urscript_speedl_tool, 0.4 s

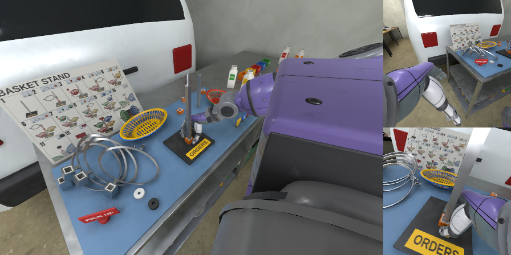R -10 451 411, -24 94 -24, -72 -1 70, 36, tips 15 21 125, 24 72 126, 6 73 125, -10 40 66. L -347 325 -271, 37 87 33, 66 0 -75, 96, tips 15 12 123, 21 -106 124, 4 -106 125, -13 -107 122. Base. Head -62 44. Camera 1275, 0 69 72, 100 0 0

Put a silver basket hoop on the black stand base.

speedl(in_tool([-0.011, 0.001, -0.050, 0.00, 0.00, 0.00]), a=5) # right
rq_move(159) # right
set_thumb([0.000, 0.000, 0.000]) # right
set_index([0.000, 0.000, 0.000]) # right
set_middle([0.000, 0.000, 0.000]) # right
set_ring([0.000, 0.000, 0.000]) # right
speedl(in_tool([0.000, 0.000, 0.000, 0.00, 0.00, 0.00]), a=5) # left
rq_move(0) # left
set_thumb([0.000, 0.000, 0.000]) # left
set_index([0.000, 0.000, 0.000]) # left
set_middle([0.000, 0.000, 0.000]) # left
set_ring([0.000, 0.000, 0.000]) # left
set_base([0.000, 0.000, 0.000])
set_head([0.00, 0.00])
